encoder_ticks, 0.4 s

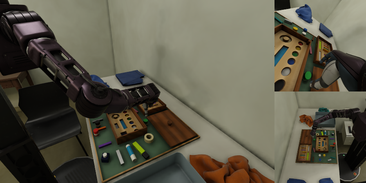R joints 5 54 -15 79 88 -53 -59, 425 -360 110, 0 0 -100, 72 69 0, 39, tips 13 3 105, 13 73 106, 5 37 63, -9 33 56, -18 33 50. Torso joints 818. Base. Camera -45 -729 573, 64 59 -49, 66 -75 -3
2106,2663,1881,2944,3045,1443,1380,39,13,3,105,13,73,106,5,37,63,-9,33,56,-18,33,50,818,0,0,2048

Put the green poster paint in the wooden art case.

2138,2591,1863,2819,3045,1460,1272,18,13,23,103,14,55,104,5,37,62,-9,33,55,-18,33,49,818,0,0,2048
